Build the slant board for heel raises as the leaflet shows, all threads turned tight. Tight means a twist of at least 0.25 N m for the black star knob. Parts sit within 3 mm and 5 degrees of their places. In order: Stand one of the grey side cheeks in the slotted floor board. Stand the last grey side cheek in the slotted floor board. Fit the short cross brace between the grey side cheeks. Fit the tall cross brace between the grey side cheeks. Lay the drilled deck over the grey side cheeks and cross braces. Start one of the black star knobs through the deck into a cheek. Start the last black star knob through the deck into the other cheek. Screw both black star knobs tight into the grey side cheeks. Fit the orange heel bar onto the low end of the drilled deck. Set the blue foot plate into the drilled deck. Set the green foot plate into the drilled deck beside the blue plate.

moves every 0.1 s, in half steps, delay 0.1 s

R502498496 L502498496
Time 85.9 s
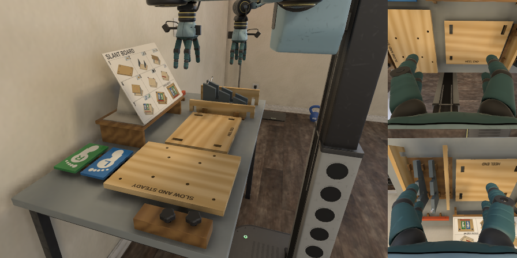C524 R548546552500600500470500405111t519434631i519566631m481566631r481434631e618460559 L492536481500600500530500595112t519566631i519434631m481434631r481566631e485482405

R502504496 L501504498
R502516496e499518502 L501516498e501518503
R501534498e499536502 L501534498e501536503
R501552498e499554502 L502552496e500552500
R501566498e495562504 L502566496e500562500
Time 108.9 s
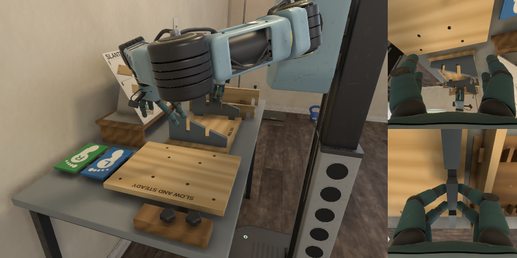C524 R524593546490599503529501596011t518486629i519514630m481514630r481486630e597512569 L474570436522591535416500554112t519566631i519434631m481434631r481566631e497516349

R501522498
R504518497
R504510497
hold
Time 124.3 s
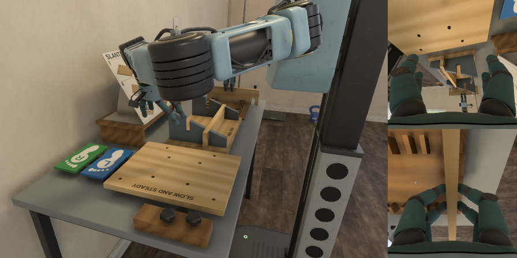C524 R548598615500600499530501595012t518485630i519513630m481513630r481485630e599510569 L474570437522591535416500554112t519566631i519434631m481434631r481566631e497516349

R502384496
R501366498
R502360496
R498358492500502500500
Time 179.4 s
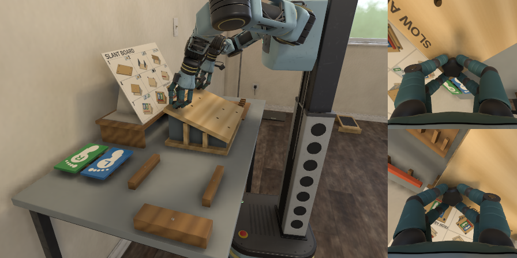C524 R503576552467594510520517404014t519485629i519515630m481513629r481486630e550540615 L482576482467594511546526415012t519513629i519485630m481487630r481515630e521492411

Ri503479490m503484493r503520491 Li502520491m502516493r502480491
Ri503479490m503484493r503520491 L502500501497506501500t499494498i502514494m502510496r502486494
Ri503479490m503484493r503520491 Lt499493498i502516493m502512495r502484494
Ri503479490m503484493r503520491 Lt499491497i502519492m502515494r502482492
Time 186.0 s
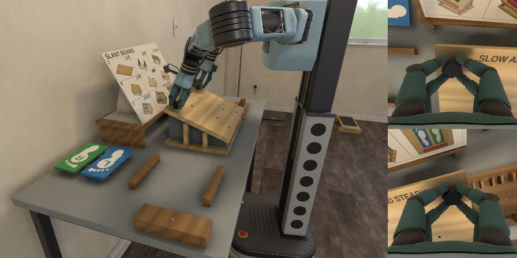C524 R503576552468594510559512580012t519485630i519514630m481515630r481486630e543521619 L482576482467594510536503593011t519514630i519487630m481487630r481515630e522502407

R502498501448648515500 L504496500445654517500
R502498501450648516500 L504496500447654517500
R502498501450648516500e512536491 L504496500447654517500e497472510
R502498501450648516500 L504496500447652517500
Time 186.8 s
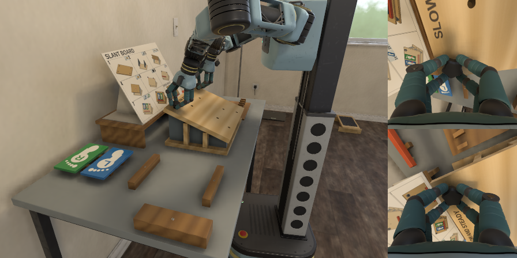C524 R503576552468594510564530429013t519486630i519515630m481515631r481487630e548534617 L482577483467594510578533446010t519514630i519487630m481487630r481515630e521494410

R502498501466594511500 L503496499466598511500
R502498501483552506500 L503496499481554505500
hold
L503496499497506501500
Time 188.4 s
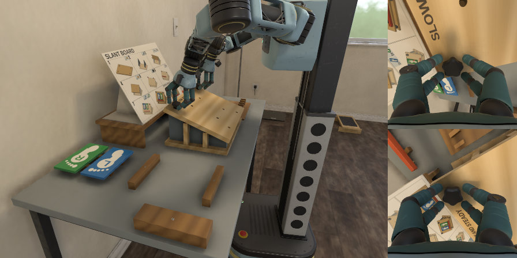C524 R503576552467594510571532438032t519476631i519525631m481525631r481476631e548535617 L482576483467594510583534455033t519525631i519475631m481476631r481525631e521494410

R503498499553352483500 L503498499553346486500i500501500r500499500
R503498499552352485500 L501498498552346485500e503524490
R503498499550352484500 L502498501552348485500
R502498501550352484500 L502498501554348484500
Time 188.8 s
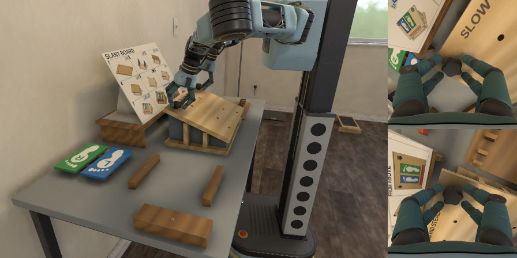C524 R503576552467594510593531518033t519476631i519525631m481525631r481476631e545527619 L482576482467594510587526541033t518524631i519475631m481475631r481525631e521499408

R502498501552352485500 L502500501554346484500
R502498501552352485500 L503500499554346484500e504524493
R503498499552352485500 L503500499553346483500
R503498499552352485500 L503498499553346483500
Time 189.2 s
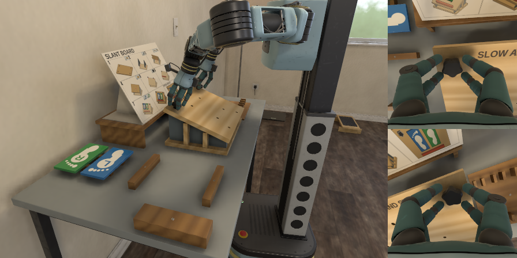C524 R503576552467594510550508586033t519476631i519525631m481525631r481476631e543521619 L482576482468594510526499596033t518524631i519475631m481475631r481525631e522503407

R502500501552352485500 L503500499553346483500e502520496
R502500501552352485500e488464498 L502500501552346485500
R502500501550352484500 L502498501552348485500
R502496501550352484500 L502498501552348485500
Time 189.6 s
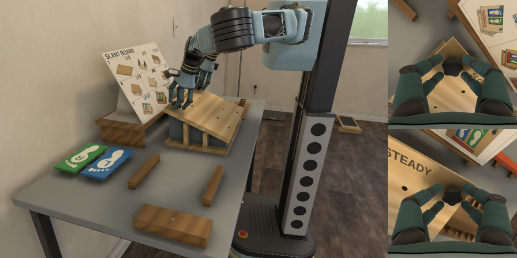C524 R503576552467594510472480594033t519476631i519525631m481525631r481476631e541516619 L482576482468594510446473580032t518524631i519475631m481475631r481525631e523506406

R503498499550354484500 L503498499554348484500
R503498499552352485500 L503500499554346484500
R503498499552352485500 L503498499554346484500e505522498
R502498501552352485500 L502500501553346483500
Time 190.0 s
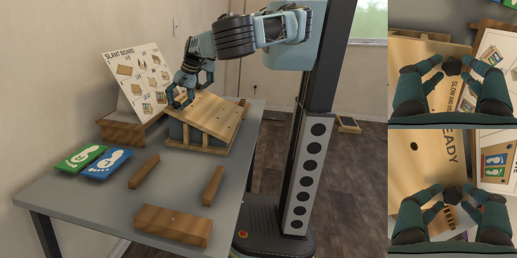C524 R503576552467594510413466537033t519476631i519525631m481525631r481476631e540510619 L482576482468594510406467504032t518524631i519475631m481475631r481525631e524510405

R502498501552352485500 L502498501553346483500
R502500501552352485500 L502500501553346483500e503518499
R503500499552352485500 L502500501553346483500
R503500499549360486500e492462489 L503500499550354484500
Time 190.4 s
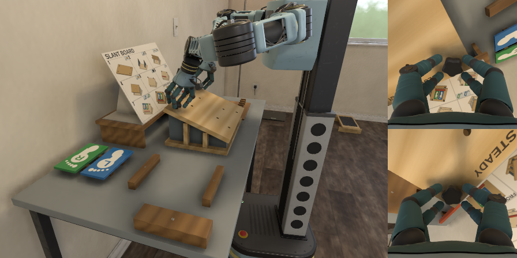C524 R503576552467594510415475454033t519476631i519525631m481525631r481476631e539504618 L482576482468594510435486425032t518524631i519475631m481475631r481525631e524513405

R502498501536398488500 L503498499538394489500
R502498501522442494500 L503498499522440494500
hold
hold
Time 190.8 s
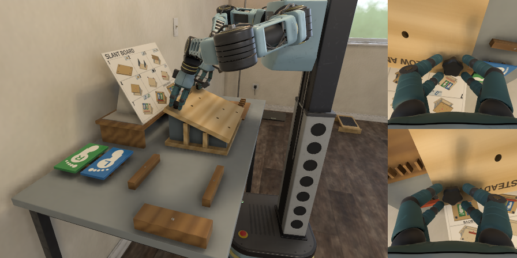C524 R503575552467594510451492413033t519476631i519525631m481525631r481476631e538499617 L482576482468594511485506401032t518524631i519475631m481475631r481525631e525516405

L502500501500498500500
hold
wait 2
R502500501498502499500t500510500i500490500m500490500r500510500 L502500501499502502500t500495500i500505500m500510500r500490500
R502502501498504499500t500503499i500495499m500494499r500505499 L502500501499504502500
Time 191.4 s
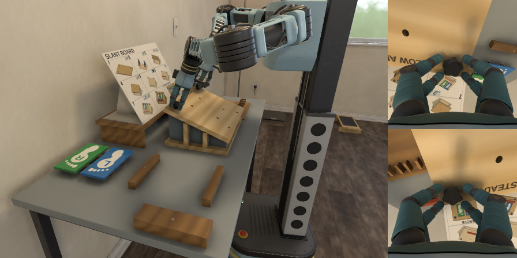C524 R503575552467594511452493413033t519476631i519525631m481525631r481476631e538499616 L482576482468594511487507401032t518524631i519475631m481475631r481525631e525516405

R502502501497508501500t500503500i500497500m500496500r500503500 L502500501497508501500t500495500i500505500m500504500r500495500
R502502501494520503500t500504500i500496500m500495500r500504500 L502500501494520503500t500495500i500505500m500504500
R502500501480556507500t500503501i500497501r500503501 L502500501480558507500t500495500i500505500
R502500501466596511500t500504500r500501500 L502500501466598511500t500499500i500501500m500501500r500497499e495480502
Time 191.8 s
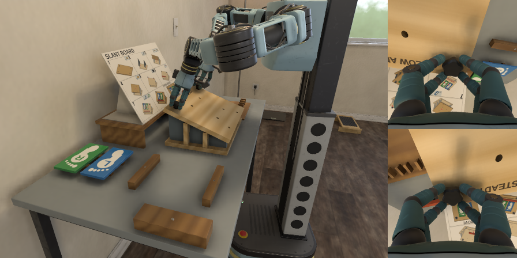C524 R503576552467594511448492415022t519481631i519519630m481518631r481481631e538499617 L482576482467594511483505402021t518518631i519481631m481483631r481519631e525516405

R502500501457626513500t500503499i500497499m500496499r500504499 L502500501454630513500t500495498i500509497m500509497r500488496
R500500500451640514500t500509496i500488495m500487494r500513495 L500500500448646515500t500489495i500517492m500517492r500480492
R500500500448646515500t500514494i500479491m500478490r500522491 L502500501446652516500t500486493i500522489m500522489r500477489
R500500500447648517500t500515494i500478490m500477489r500523490 L502498501447654517500i500520490r500479490
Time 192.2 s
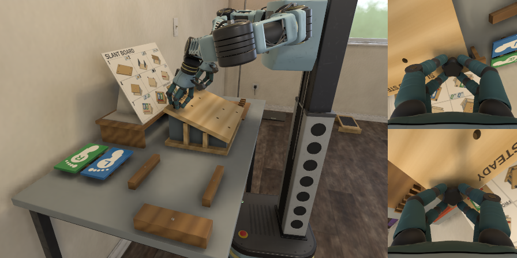C524 R503576552468594511412474460017t519484631i519517631m481516631r481483631e538504618 L482576482468594510431484429014t519515630i519485630m481486630r481515630e524513405

R502498501449648518500i500480491r500521490 L502496501447654517500t500488495i500519491e493476505
R502498501450648516500m500480490 L502496501447654517500r500480491
R502498501450648516500 L502496501447652517500
R502498501448648515500 L503496499447652517500t499489496e493472505
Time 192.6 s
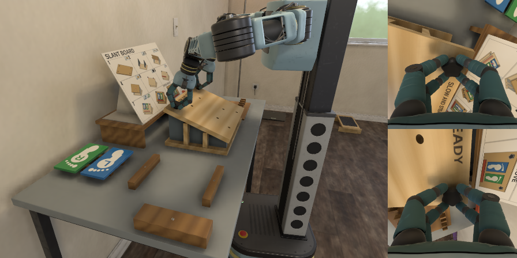C524 R503576552468594511416466543013t519485630i519514630m481514630r481486630e540510619 L482577483468594510406467510011t519513629i519486630m481487630r481514630e523510406

R502498501447648517500e511534504 L503496499447652517500
R502498501449648518500 L502496501446654518500
R502498501449648518500 L504496502446654518500
R502498501450648516500 L504496502447654517500
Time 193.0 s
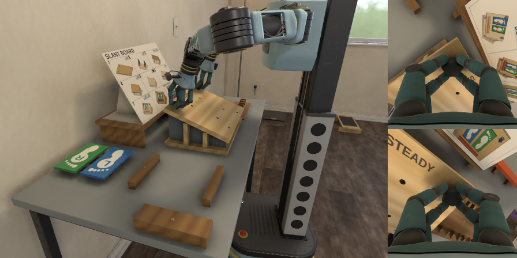C524 R503576552468594510478482596012t519485630i519514630m481514630r481486630e542516620 L482577483468594510451474583011t519513629i519486630m481487630r481514630e522506406

R502498501448648515500 L504496500446654516500
R501498503448648515500e510530499 L503496499446654516500
R501498503447650517500 L504496500447654517500
R501498503450650516500 L504496500447652517500e495472509
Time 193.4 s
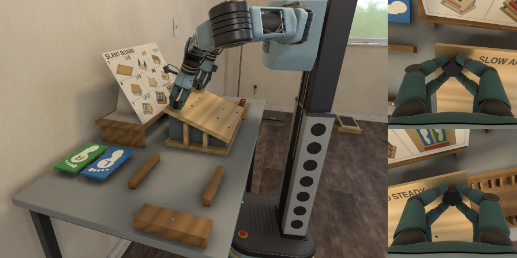C524 R503576552468594510555510583012t519486630i519514630m481514630r481486630e544522620 L482577483468594510532501595011t519513630i519486630m481487630r481514630e522503407

R501498503450650516500 L504496500447652517500
R501498503450648516500 L503496499447652517500
R502498501450648516500 L503496499446654516500e496470507
R502498501447648517500 L503496499446654516500
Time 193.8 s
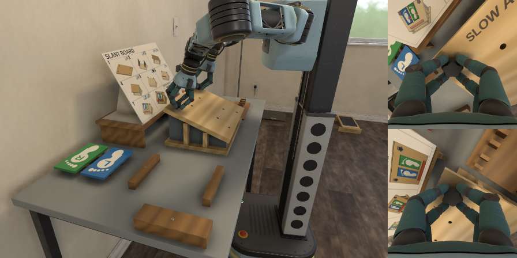C524 R503576552468594510594531511012t519486630i519514630m481514630r481486630e545527619 L482577482467594510589527536011t519513630i519486630m481487630r481514630e521499408

R502498501447648517500 L503496499447654517500
R502498501447648517500 L503496499447654517500e497468514
R502498501448648515500 L503498499447654517500
R502498501451640514500 L503498499450646516500
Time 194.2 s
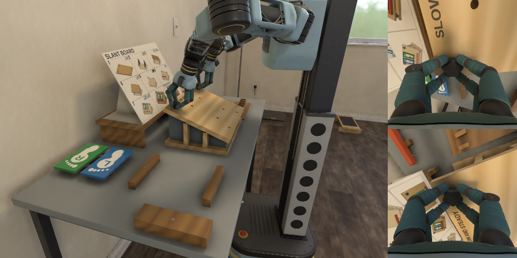C524 R503576552467594510567530433012t519486630i519515630m481514630r481486630e548534618 L482577482467594511580533451011t519513630i519486630m481487630r481514630e521494410

R502498501465604510500 L503496499462606511500
L503496499478562506500
hold
Lt499492496i501516493m501517492r501484492
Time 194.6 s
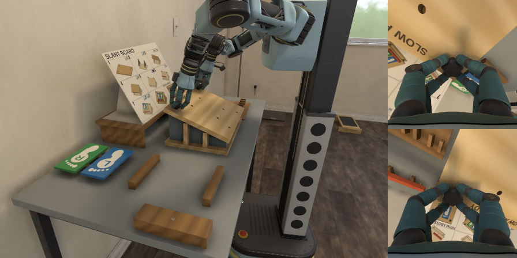C524 R503576552467594510512514402012t520486630i519515630m481514630r481486630e550540615 L482577482467594511530521407011t519513630i519486630m481487630r481514630e520491411

Lt499490496i501518492m501519491r501481492
Lt499489495i501519491m501520490r501480491
Rt499506498i500490496m500489496r500510496 L504496500500498500500t500494498i501510496m501511496r501490496
R502498501502496501500t500499500i500499500m500499500r500499500 L504496500502496501500t501500500i500500499m500499500r500500499
R503498499503494499500t500498500i500502500m500502500r500498500 L504496500503492499500t500502500i500498500m500498500r500502500
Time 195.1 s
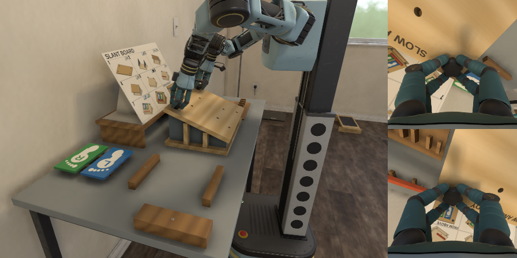C524 R503576552467594510508513401013t520486630i519515630m481514630r481486630e551541615 L482577482468594511526520406012t519514630i519486630m481487630r481514630e520490411

R503498499504488500500t500496500i500503500m500504500r500496500 L504498500504488500500t500504500i500496500m500496500r500504500
R503498499514464496500t500492500i500507500m500508500r500493500 L504498500514462496500t499508500i500493500m500493500r500508500
R503498499527422492500t499491500i500508500m500509500r500491500e486466513 L504496500527422492500t499509501i500491501m500491501r500510501
R503498499539386487500t499493501i500508501r500493501 L503496499541384488500i500491501m500491501r500509501
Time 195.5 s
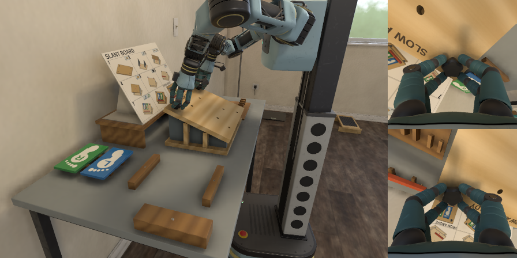C524 R503576552467594510514516402021t520482630i519519630m481519631r481482630e550540615 L482577482467594511533522408021t519518630i519481630m481482630r481518630e520491411

R503498499547364485500t499497501i500503501m500503501r500497501 L502496501549360486500t500503501i500497501m500496501r500504501
R504498502550356484500 L502498501553350483500m500499500r500501500e501524494
R504496502550354484500i500499500 L502498501553348483500r500499500
R504498502550352484500 L503498499553348483500
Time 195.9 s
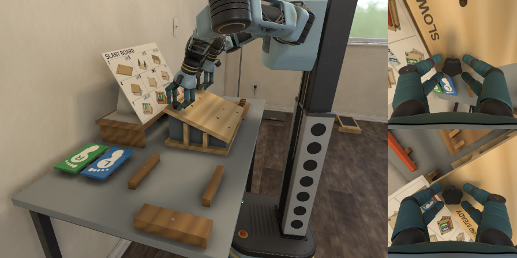C524 R503576552467594510571532438034t519475631i519526631m481525631r481476631e547533617 L482576483467594510583534456034t519525631i519475631m481475631r481525631e521495409

R504498500550352484500 L503498499553346483500
R503498499552352485500 L503498499553346486500
R503498499552352485500 L502498501553346486500e502524492
R502498501552352485500 L503500499553348486500
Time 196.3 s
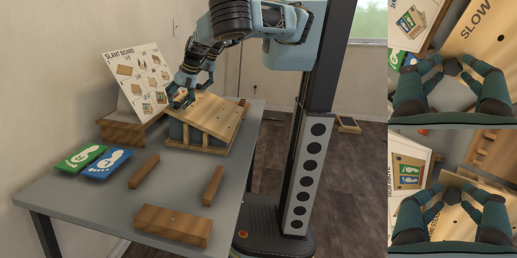C524 R503576552468594510594530518033t519475631i519525631m481525632r481476631e545527619 L482576482468594510587526542033t519525631i519475631m481475631r481525631e521499408

R502500501552352485500 L502500501554348484500
R502500501550354484500e492474502 L503500499553348483500e503522495
R502498501550354484500e487466502 L502498501553346483500
R502498501550354484500 L502498501553346483500
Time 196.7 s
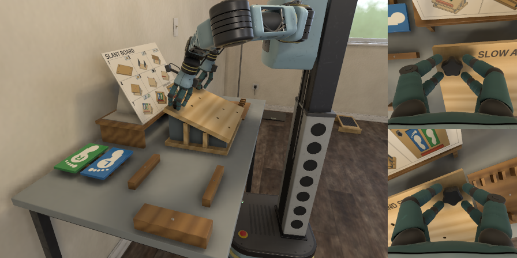C524 R503576552467594510551508586033t519475631i519525631m481525632r481476631e543521619 L482576482468594510526499596033t519525631i519475631m481475631r481525631e522503407

R502498501552352485500 L502498501553346483500e502518496
R503498499552352485500 L503498499553346486500
R503498499552352485500e489462496 L503498499552346485500
R503500499550352484500 L503500499552348485500
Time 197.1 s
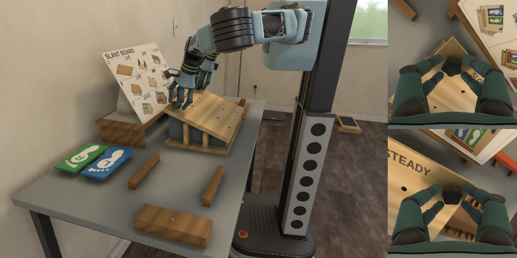C524 R503576552467594510473480594033t519475631i519525631m481525632r481476631e541515619 L482576483468594510446473579033t519525631i519475631m481475631r481525631e523506406

R503500499550352484500 L502500501553348483500
R502500501550352484500 L500500500554348484500
R502498501552352485500 L500500500554346484500
R502498501552352485500e489460491 L502498501554346484500e505522498
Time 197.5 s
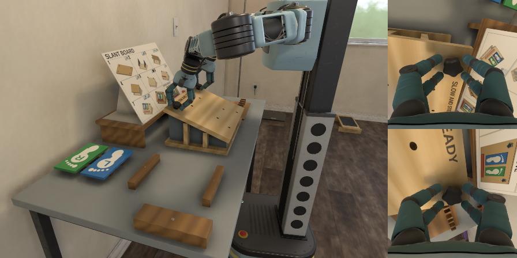C524 R503576552467594510414466538033t519475631i519525631m481525632r481476631e540509619 L482576482468594510406467504033t519525631i519475631m481475631r481525631e524510406

R502498501552354485500 L503498499553346483500
R503498499552354485500 L503498499553348483500
R503500499552354485500 L503500499553348483500e504520500
R503500499543376487500 L502500501543372487500
